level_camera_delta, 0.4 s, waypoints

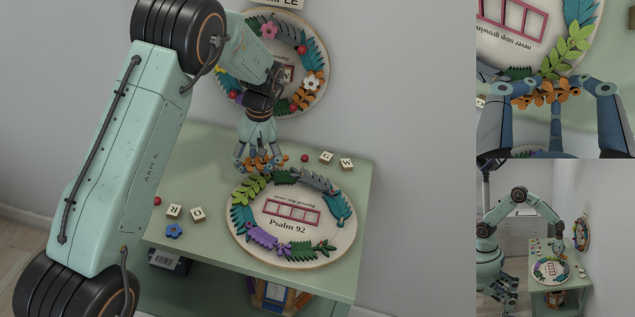R 68 742 806, 0 100 1, -90 0 44, 48, tips 0 -32 146, 28 15 146, -28 17 146. Base. Camera 812, 3 67 74, 100 -4 0

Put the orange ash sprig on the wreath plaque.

R599495391498461499485t500507498i490493497m509495497 B500500500
